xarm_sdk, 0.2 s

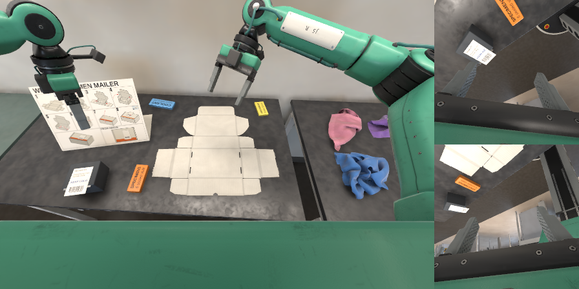R 535 -20 1175, -49 39 -78, -60 -80 -2, 90. L 452 380 1166, -27 10 -96, -75 -65 14, 90. Base. Head 0 55. Camera 128 2 1498, 57 0 -82, 0 -100 0
right.set_servo_cartesian([534.5, -20.0, 1174.7, -178.3, 38.7, -35.6])
right.set_gripper_position(695)
left.set_servo_cartesian([452.5, 379.9, 1165.7, 171.5, 14.8, -51.3])
left.set_gripper_position(695)
base.move(0.0, 0.0, 0.0)
head.move(0.1, 55.1)

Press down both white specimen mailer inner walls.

right.set_servo_cartesian([521.0, -41.2, 1165.0, -195.4, 52.6, -63.1])
left.set_servo_cartesian([439.9, 362.3, 1129.9, 162.9, 16.2, -73.7])
head.move(0.2, 55.0)
